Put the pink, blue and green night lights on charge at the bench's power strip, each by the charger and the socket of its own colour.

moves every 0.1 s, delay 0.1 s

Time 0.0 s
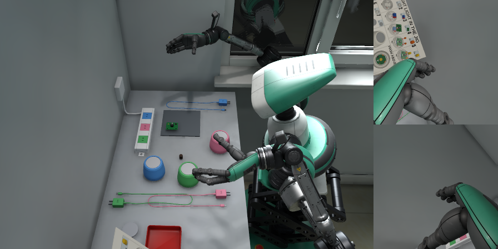C545 R491693550459505409409501541096t515488623i521606624m504606625r487607622l472604602e600740603 L512676393414501551549472582096t515512623i521394624m504394625r487393622l472396602e603734351

hold
R501496500 L501496500e503496500
R503488499500500501500e498495498 L503489499500500501500e511487502
R504478499e497489497 L505480499e517476502
R504472499e494486496 L505474499e516468501
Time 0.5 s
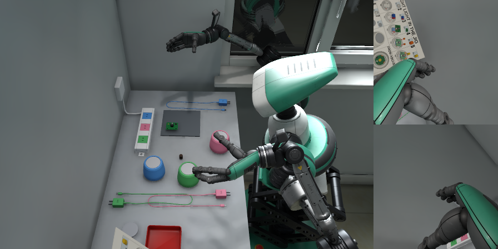C545 R492689550459504409409500541096t515488623i521606624m504606625r487607622l472604602e600740603 L512673393414500551549472582096t515512623i521394624m504394625r487393622l472396602e605732351

R502471500e493484495 L503473500e511466499
R500475500e495482495 L500475500e509468498
R498478500e498481495 L498477500e509469498
R498479500e499480495 L498478500e509469498
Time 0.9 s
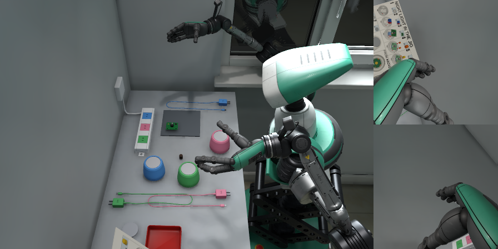C545 R493678550459504409409500541096t515488623i521606624m504606625r487607622l472604602e598733601 L513662392414500551549472582096t515512623i521394624m504394625r487393622l472396602e610719351

R499478500e499479495 L499478501e509468498
R498481501e500480495 L498480501e510468499
R497487501e502482496 L497485501500500499500e512471500
R497495501500500499500e501489497 L496493500e510480501
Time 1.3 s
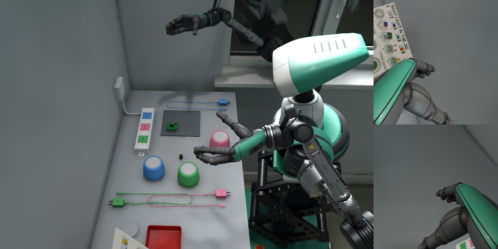C545 R492669550459504409409500541096t515488623i521606624m504606625r487607622l472604602e597725599 L513653393414500551549472582096t515512623i521394624m504394625r487393622l472396602e613706351

Re500497498
R498501500 L499501500
hold
hold
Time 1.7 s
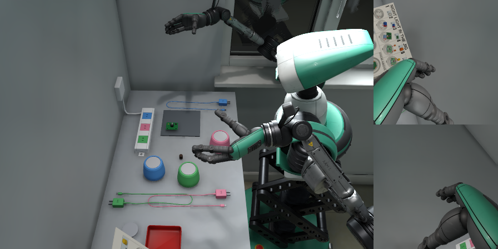C545 R491669550459505409409501541096t515488623i521606624m504606625r487607622l472604602e597722598 L512653393414501551549472582096t515512623i521394624m504394625r487393622l472396602e616701351

hold
hold
R501499500 Li501500500r500513502l500503502
Li502500500m501500500r501546492l502524507
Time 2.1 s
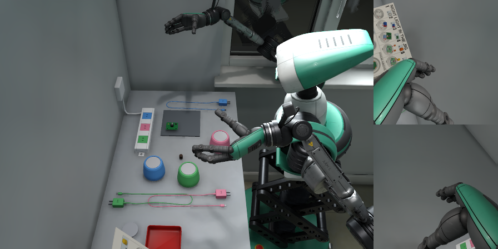C545 R491669550459505409409501541096t515488623i521606624m504606625r487607622l472604602e597722598 L512652393414500551549472582096t515512623i521394624m504394625r487394622l472396602e616701351

Li502500500m502500500r502560468l506556494
Lr502547450l507559464
Lr502518457l504535454
Lr501503478l501506469
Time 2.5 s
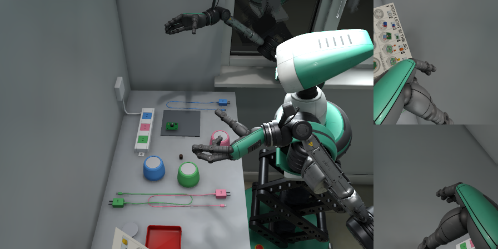C545 R491669550459505409409501541096t515488623i521606624m504606625r487607622l472604602e597722598 L512652393414500551549472582096t515512623i523395624m506394625r490460581l479461582e616701351

Ll500499487
Lt500499500i500503501m500501500r500500497
L497501502502503497500t500494501i500510501m500507500
L493503505505508493500t500488501i500514501m500512500
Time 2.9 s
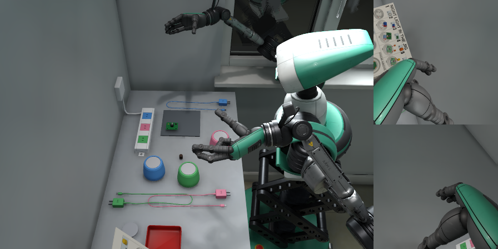C545 R491669550459505409409501541096t515488623i521606624m504606625r487607622l472604602e597722598 L512652393414501552549472582096t515511623i523397625m506395625r490460567l479461560e616701351

L486505508507515487500t500485501i501512500m500512500
L480508510509520482500t500487500i501510500m500512500
L477510512509522478500t500488500i500511500m500512500
L478511513507523477500t500494500i500510500m500512500
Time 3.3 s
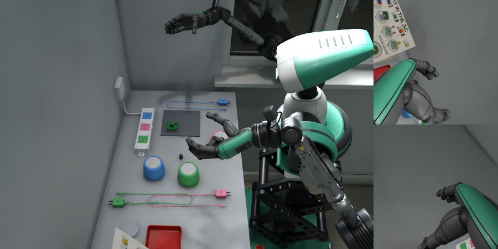C545 R491669550459505409409500541096t515488623i521606624m504606625r487607622l472604602e597722598 L506655397429510570558453566067t515494624i524413626m506411625r490460566l479461560e607700348

L482514513502524479500t500495500i500504500m500505500
L488520512497525482500t500496500i500503500m500505500
L495527511491526485500t500496500
L500533511487527489500t500499500m500501500
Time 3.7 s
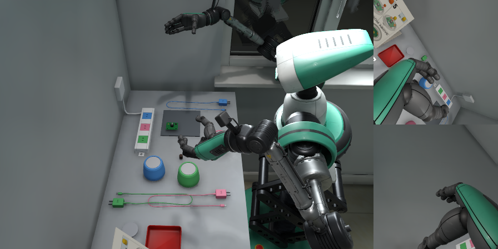C545 R491669550459505409409501541096t515488623i521606624m504606625r487607622l472604602e597722598 L501663403462526589561435545052t515487624i524421626m506420625r490460566l479461560e586699347

L503535512485529492500t500493499i500504499m500504499r500500499l500499498
L504536512484529495500t499500500i500500499m501500500r500500499l500500499
L504536513484529497500t500499500i500499500r500500501
L505536513483528498500t500501500r500500501
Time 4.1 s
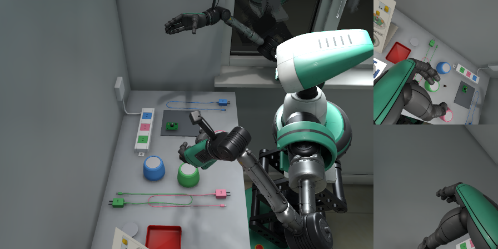C545 R491669550459505409409501541096t515488623i521606624m504606625r487607622l472604602e597722598 L503678408502547588570436533046t515484624i524423625m506422625r490460565l478461559e575701348

L505537514484528500500
L506537515485529503500
L507538513489529507500
L509538512494529510500
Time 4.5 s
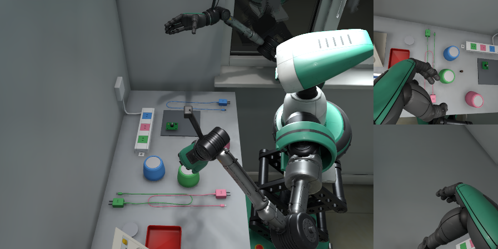C545 R491669550459505409409501541096t515488623i521606624m504606625r487607622l472604602e597722598 L507694413533565569580442515048t515484624i524422625m507421625r490460566l478461559e567704350

L510539510499529511500
L511539510502530512500
L511540509505530512500
L511541509506530511500e517495497
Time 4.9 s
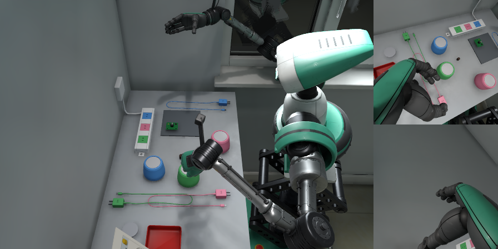C545 R491669550459505409409500541096t515488623i521606624m504606625r487607622l472604602e597722598 L511711416548572550587456480048t515484624i524422625m507421625r490460566l478461559e575702348

L511540510507530511500e509501498
L511540510507531511500
L511540509508531510500
L511541510508531509500
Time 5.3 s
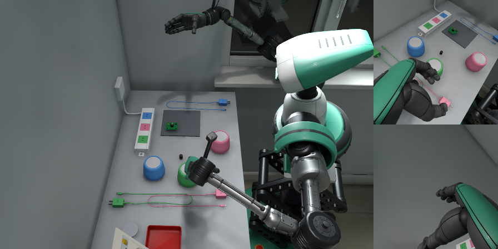C545 R491669550459505409409500541096t515488623i521606624m504606625r487607622l472604602e597722598 L516728420556576534575472440048t515484624i524422625m507421625r490460566l478461559e579701348

L511540510509531509500
L512541510509532508500
L512541510509532507500
L512540510509532507500
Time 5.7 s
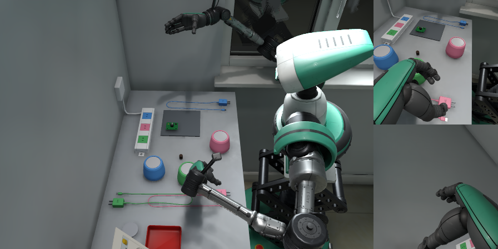C545 R491669550459505409409501541096t515488623i521606624m504606625r487607622l472604602e597722598 L521745423559579518543488411048t515484624i524422625m507421625r490460566l478461559e573705348

L510534508508527506500
L508526506506521504500
L505516504504513503500
hold
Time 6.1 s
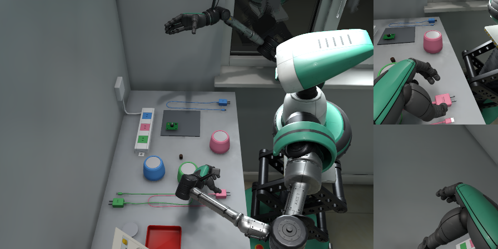C545 R491669550459505409409501541096t515488623i521606624m504606625r487607622l472604602e597722598 L525758426558581505510499400048t515484624i524422625m507421625r490460566l478461559e565712351

hold
hold
hold
L499511501499502500500
L498522502499504500500
